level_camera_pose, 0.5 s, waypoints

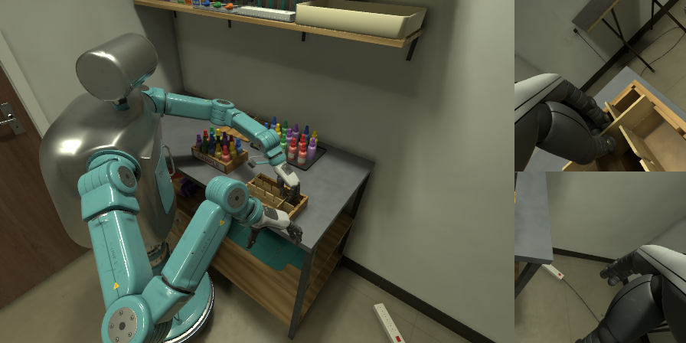R 45 564 425, 0 100 0, 98 0 18, 96, tips 15 -12 123, 21 106 124, 4 106 125. L 118 685 706, 4 100 -4, -76 6 65, 0, tips 15 -39 124, 23 -53 125, 6 -52 125. Base. Camera 752, 1 62 78, 100 -1 0
R511641356500600500598500518096t500500500i500500500m500500500 L529671427504600496424506565000t500500500i500500500m500500500 B500500500

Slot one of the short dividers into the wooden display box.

L529673427504600496424506565000t500501500i500499500m500499500
